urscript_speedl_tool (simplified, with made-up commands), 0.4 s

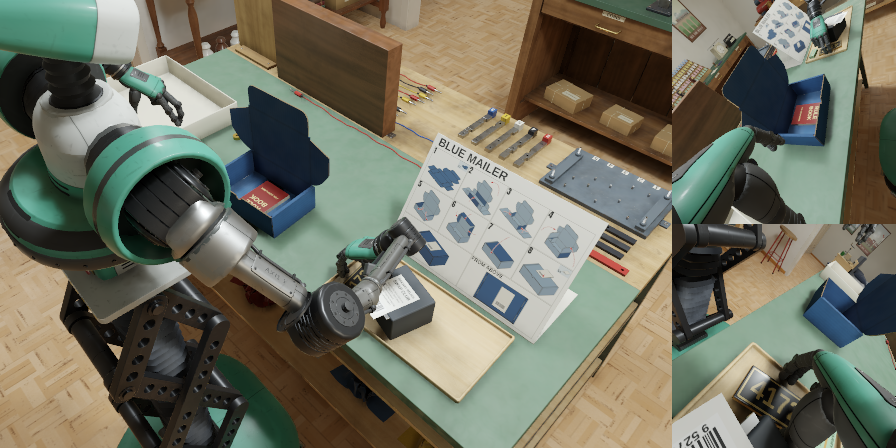R 51 1004 824, 0 100 -1, -79 1 61, 64, tips 15 8 124, 24 86 125, 7 87 125, -10 40 66, -21 39 60. L -459 806 1182, 0 100 0, -100 0 4, 96, tips 15 12 123, 24 -106 124, 6 -106 125, -10 -40 66, -22 -39 60. Base. Camera 1847, 0 71 71, 100 0 0

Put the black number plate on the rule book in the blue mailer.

right: speedl(in_tool([0.001, 0.000, 0.012, 0.00, 0.00, 0.00]), a=5)
right: rq_move(84)
right: set_thumb([0.000, 0.000, 0.000])
right: set_index([0.000, 0.000, 0.000])
right: set_middle([0.000, 0.000, 0.000])
right: set_ring([0.000, 0.000, 0.000])
right: set_little([0.000, 0.000, 0.000])
left: speedl(in_tool([0.000, 0.000, 0.000, 0.00, 0.00, 0.00]), a=5)
left: rq_move(0)
left: set_thumb([0.000, 0.000, 0.000])
left: set_index([0.000, 0.000, 0.000])
left: set_middle([0.000, 0.000, 0.000])
left: set_ring([0.000, 0.000, 0.000])
left: set_little([0.000, 0.000, 0.000])
set_base([0.000, 0.000, 0.000])
